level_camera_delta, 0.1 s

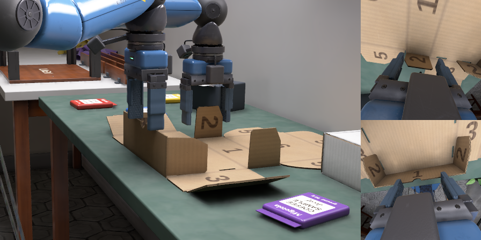R -59 216 1038, 0 100 0, 40 0 -92, 94. L 59 250 1220, 0 100 1, -92 0 -39, 80. Base. Camera 300, 0 21 98, 100 -2 0

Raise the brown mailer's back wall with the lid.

R500512500500500501500 L491490496500500500500 B500500500
